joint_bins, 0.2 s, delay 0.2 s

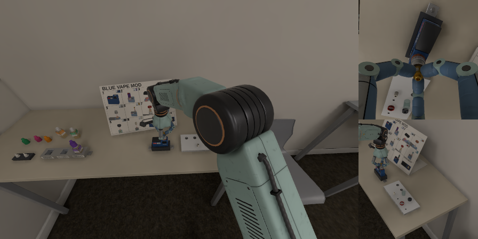R joints -28 34 75 -5 62 38, 509 268 963, 0 0 -100, 99 -15 0, 8, tips 0 -13 132, 11 6 132, -10 6 131. Torso joints 246. Camera 57 206 1498, 73 -3 -69, -4 -100 0

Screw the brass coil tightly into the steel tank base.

128 128 127 128 129 212 0 128 128 128 128 128 128 128 128 128 128
